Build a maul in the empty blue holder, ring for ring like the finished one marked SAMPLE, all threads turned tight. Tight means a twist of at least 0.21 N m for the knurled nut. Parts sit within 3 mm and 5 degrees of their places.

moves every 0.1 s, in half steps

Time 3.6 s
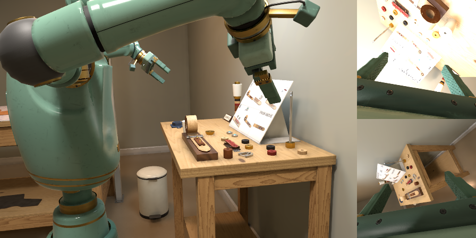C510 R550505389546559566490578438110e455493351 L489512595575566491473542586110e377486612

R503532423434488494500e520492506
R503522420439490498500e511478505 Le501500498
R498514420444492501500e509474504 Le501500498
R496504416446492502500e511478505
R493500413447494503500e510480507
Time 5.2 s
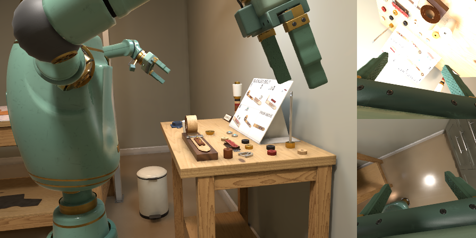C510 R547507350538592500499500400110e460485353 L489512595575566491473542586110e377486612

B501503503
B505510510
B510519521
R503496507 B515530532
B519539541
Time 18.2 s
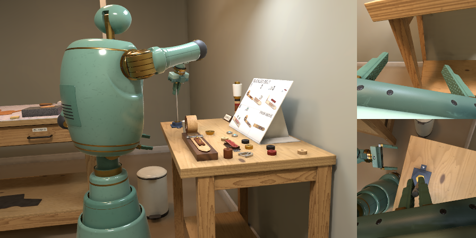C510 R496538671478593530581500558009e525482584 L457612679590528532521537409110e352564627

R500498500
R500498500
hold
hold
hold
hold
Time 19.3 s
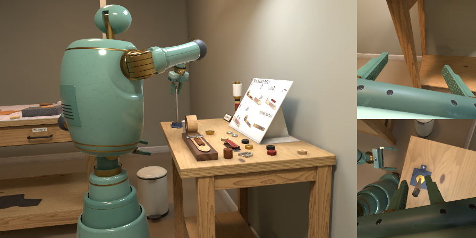C510 R496537671478593530581500558035e525482584 L452623677587534534524531408110e354565622

R504464493 L465590467481486511500e519508467
R509440487 L465586459481488511500e519506472
R518426481502502501508 L465584452481488511500
R539432463503508499500 L468576447479490510500
R561450445503514499511 L473568446480492508500
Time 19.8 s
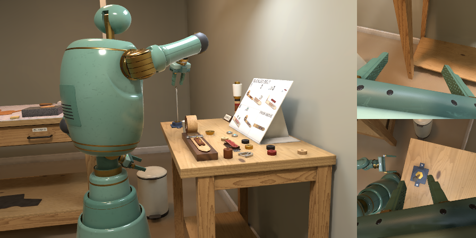C510 R500523666479592532583499556043e528474578 L443645666580548536532517407110e361567612

R576466433506518499500 L482548459486494507500e519504475
R584476429507520500504 L486530474491496506500
R585484427506520499500 L493514486
R585488427506520499500
R585494427506522499500
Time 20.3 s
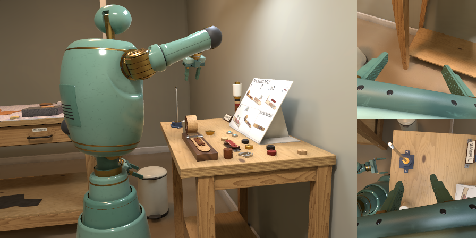C510 R522517648486590541591495541054e539472555 L440652659577553535534512407110e364568608

R586500425506522499500
R586506425506520499500
R585508427506520499500
R585512427506522499500
R584516429504522498500 L500500500
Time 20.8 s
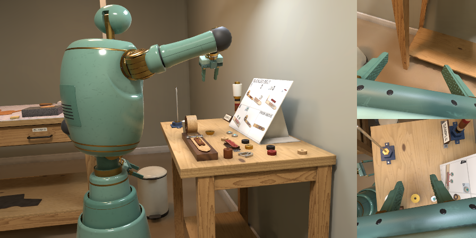C510 R544518629495588548597493522054e544476531 L440652659577554535534512407110e364568609

R581518429503520499500
R575518435506518499500
R558514450504514498500
R537510467501510498500
R517504485500504500500
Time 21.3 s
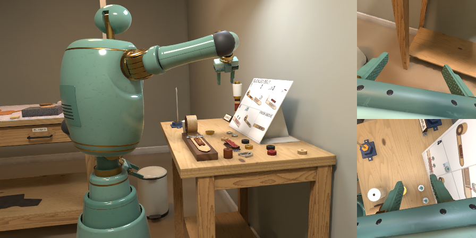C510 R561522615503586551599491508054e544481517 L441652659577554535534512407110e364568609

hold
hold
hold
hold
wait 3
B499502499
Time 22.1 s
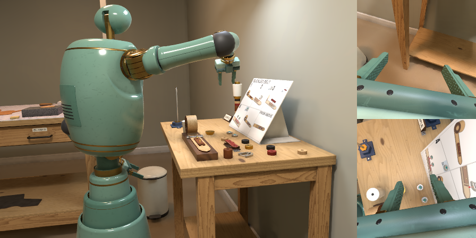C510 R562522614503586551599492508054e544481516 L440652659577554535534512407110e364568609

L500500500 B498507495
B496515490
B494524484
B492531479
B490537475
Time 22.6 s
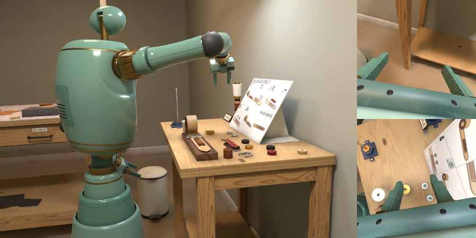C510 R555522614506586551600492503054e534481516 L436652665579554531529512405110e358568617

B489543472
B488547469
B487550467
B487552466
B487551466
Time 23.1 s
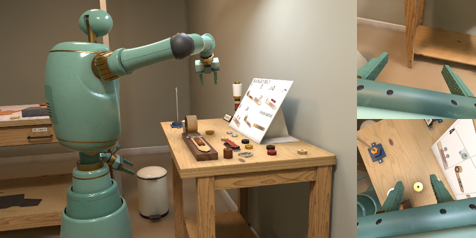C510 R538522613512586550599492491054e507481519 L426652678582554522518512402110e344568638

B487549467
B488546469
R501500498 B489542472
B491536477
B492529481
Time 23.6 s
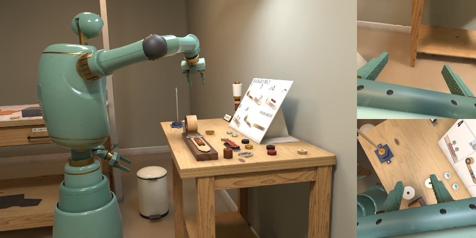C510 R524522615517586548598491481054e483481524 L419652690583553513508512401110e333568660

B494521486
B497513491
hold
L501500498
hold
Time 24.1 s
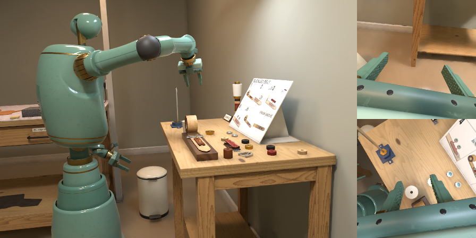C510 R522522615518586548597492479054e476481526 L418653693584554511506512401110e330568666

hold
hold
hold
hold
hold
hold
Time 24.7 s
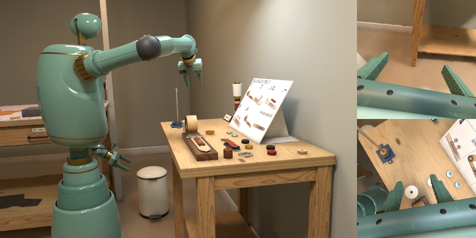C510 R522522615518586548597492479054e476481526 L418653692584554511506512401110e330568666

R511506488501506498500
R525514473504514498500
R543526454508524496500
R557534440511534495500
R564540432511538495500
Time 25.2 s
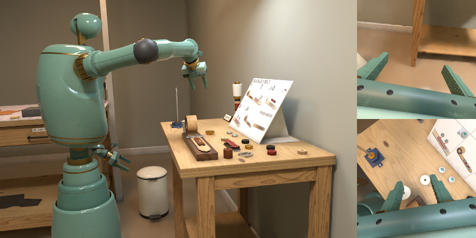C510 R530527606528583549593491463054e474486520 L418653692584554511506512401110e330568666

R566542431511538495500
R566548431510538492500
R565554428510538492500
R565560428511538495500
R564566430511536495500
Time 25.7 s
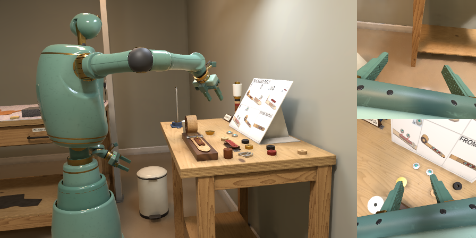C510 R546539590545577544576492436054e470493514 L418652692584554511506512401110e330568666

R563572431510536492500e498524496
R559574434510536492500
R558576435509534494500
R557578437509534494500
R556578439509534494500
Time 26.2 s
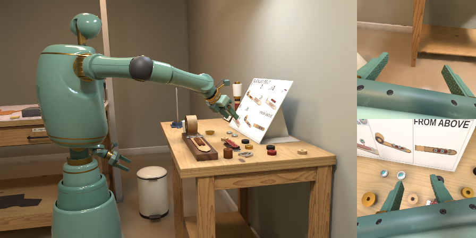C510 R563560571562571533550497413054e471501515 L418652692584554511506512401110e330568666

R551572442509530494500
R537556455506524494500
R524538471505516496500
R514518486501508498500
R505506496
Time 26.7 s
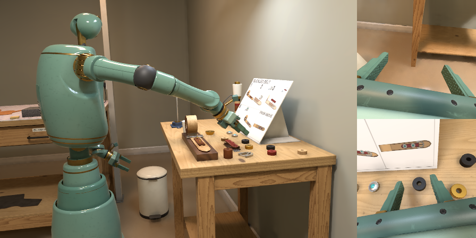C510 R572573561570567525533500406054e473508520 L418652692584554511506512401110e330568666

hold
hold
R506512502
R512526503
R517538504
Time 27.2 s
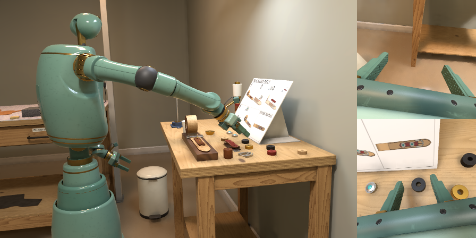C510 R574576561570567524533500405054e474510522 L418653692584554511506512401110e330568666

R517540504
R509532504
R502518501500500500467
hold
hold
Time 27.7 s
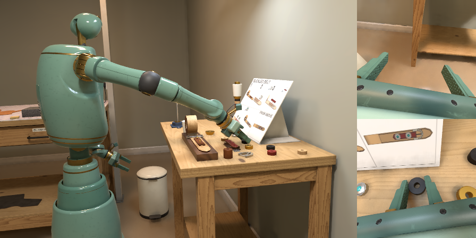C510 R576582562570567524533500406033e476514527 L418652692584554511506512401110e330568666

R500498500
hold
hold
hold
R499482502
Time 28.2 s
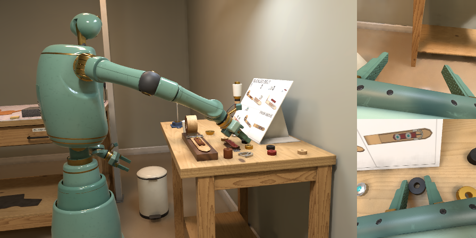C510 R576582562570568524533500406033e476514527 L418653692584554511506512401110e330568666

R498462503
R488436514500496500500
R478418529500492500500e489452466
R466408544500486500500e486448464
R455410556500484500500e483454467
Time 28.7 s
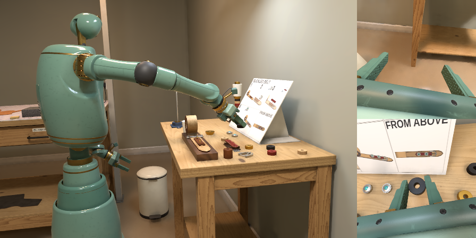C510 R571563569568567529539500408033e474505520 L418653692584554511506512401110e330568666

R452412561502482501500
R452412564502480501500
R451412566502480501500
R450412568500480500500
R446416570499478502500
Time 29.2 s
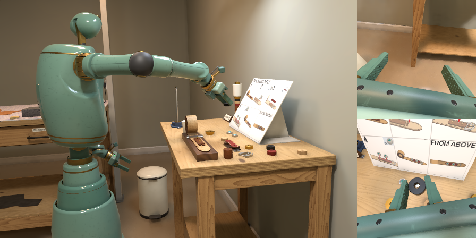C510 R558541585563567540554499416033e471496515 L418652692584554511506512401110e331568666

R444422573499478502500
R442428576502478501500
R438432581502476501500e508470513
R434442584502474501500
R431452589500472500500
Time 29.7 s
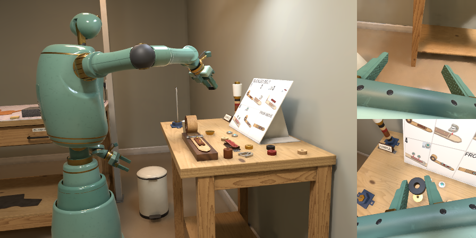C510 R542524605553567552570500429033e472489517 L418653692584554511506512401110e330568666

R427464591500472500500
R425472594500472500500
R425482594502472501500
R424488596501470503500e523486542
R422494595499470502500e524484550
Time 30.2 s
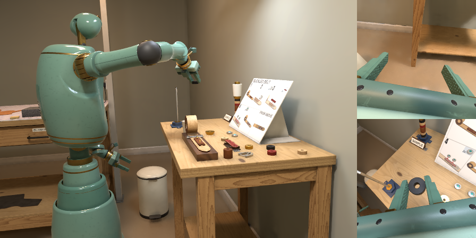C510 R522519629538568564586500449033e477486525 L418653692584554511506512401110e330568666

R423496593500472500500e523488552
R423500593500472500500e524496557
R423502593502470501500e522494561
R424506591502472501500e521500562
R429506585503474499500e518502563
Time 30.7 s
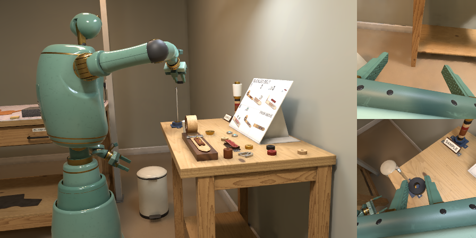C510 R503519653521568571596500472033e483484541 L418653692584554511506512401110e330568666

R445506564500480500500
R462502542500486500500
R481500518
R494500506
R500500500500498500500
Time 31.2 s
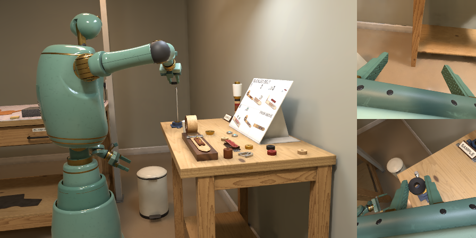C510 R496520661515567572598500480033e485484549 L418652692584554511506512401110e330568666

hold
hold
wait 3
R499500497
hold
hold
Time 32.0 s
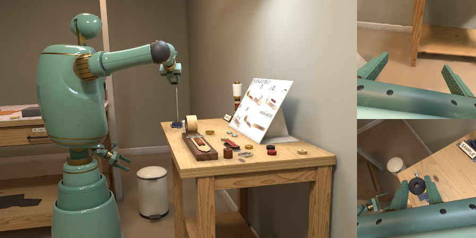C510 R496520661514567572598500481033e485484549 L418652692584554511506512401110e330568666

hold
R501500513
R505500525
R509500537
R509502540
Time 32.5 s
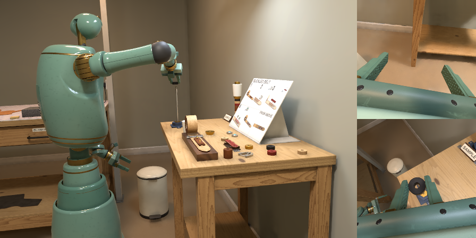C510 R497521666514568572598500481033e485485554 L418653693584554511506512401110e330568666

R505508532
R501514520
R499516512
R500516507
R501514503
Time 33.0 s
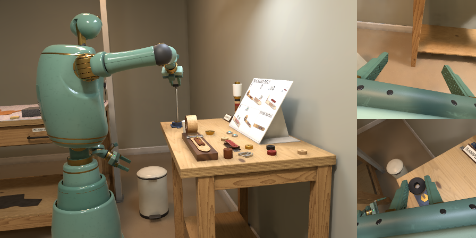C510 R498524671514568572598500481033e486486559 L418653692584554511506512401110e330568666

R498512499
hold
hold
hold
R500518500
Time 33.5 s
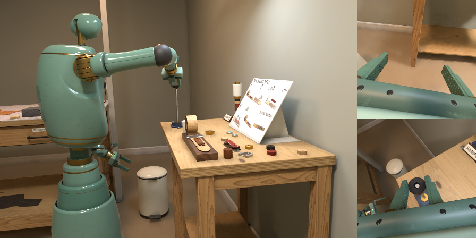C510 R498526671514567572598500481033e486487559 L418653693584554511506512401110e330568666

R500538500
R500562500
R498578499
R498588499
R498590499e499546504
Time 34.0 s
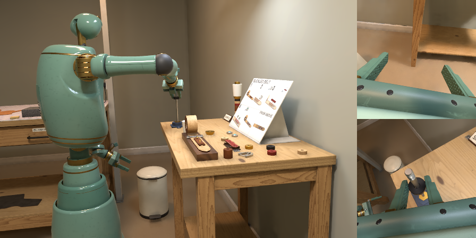C510 R498542671514568572598500481033e487497559 L418653692584554511506512401110e330568666

R498590499e497546505
R498590499e496550507
R499590497
R499588497
R498578499
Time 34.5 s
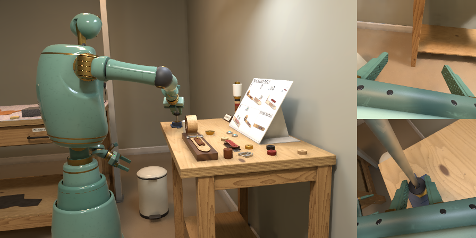C510 R498568671514567572598500481033e485510561 L418653693584554511506512401110e330568666

R497566501
R498544499
R498522499
hold
hold
hold
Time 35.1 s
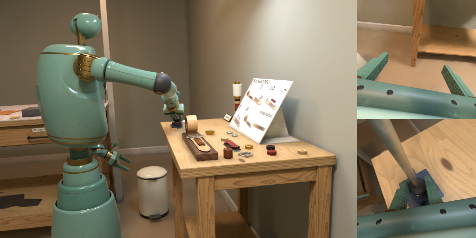C510 R498575671514567573598500481033e484517562 L418653692584554511506512401110e330568666

R498506499497500501521
hold
R498504499
R499494497
R497486486
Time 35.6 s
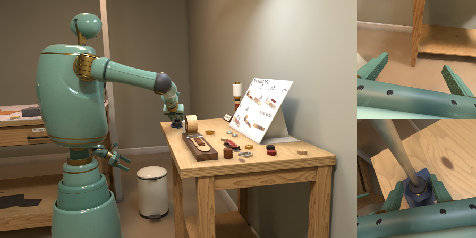C510 R498575670514568572598500481054e484517562 L418653693584554511506512401110e330568666

R496480471
R497468447e502474446
R502456429e502462429
R517450417500504500500e497456418
R532452413e491456417
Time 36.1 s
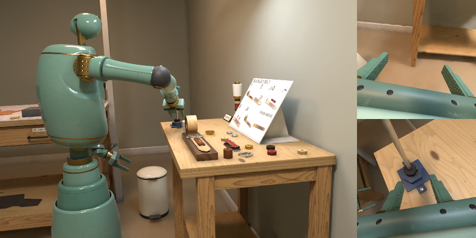C510 R499567656515567572598499480054e484510548 L418653692584554511506512401110e330568666

R543450414499504502500e486452421
R549452412499506502500e481454425
R553454413500506500500e477460430
R559460412500506500500
R565464414499508502500
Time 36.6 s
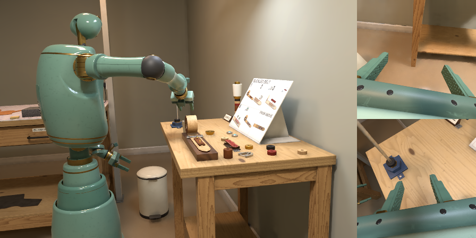C510 R513554631519568571597500474054e479500528 L418653693584554511506512401110e330568666

R567466415499508502500
R567470417500506500500
R572472418500508500500
R574478417500508500500
R573482419498508499500
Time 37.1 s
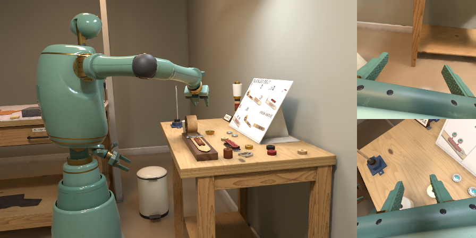C510 R532547610524568570595500468054e473498518 L418653692584554511506512401110e330568666

R572494418498508499500
R569506414498508499500
R563524412499506502500
R554540416499506502500
R542558422
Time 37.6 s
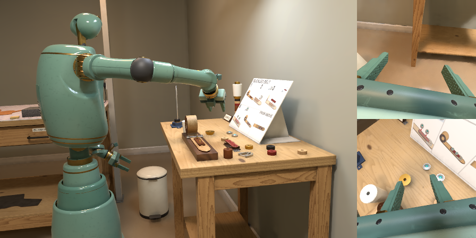C510 R547551590527568568593501463054e471501516 L418652692584554511506512401110e330568666

R532574427498504499500e499526504
R519582436
R512582446
R505566460
R502544475
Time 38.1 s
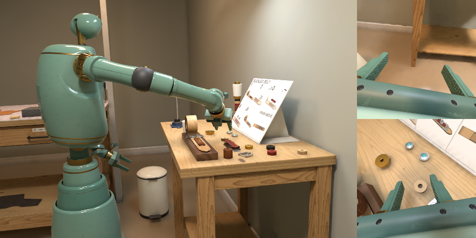C510 R553571574528568567592500461054e472510518 L418653692584554511506512401110e330568666

R501520488
hold
R500500500
hold
R500498500500498500500
R499498502500492500500
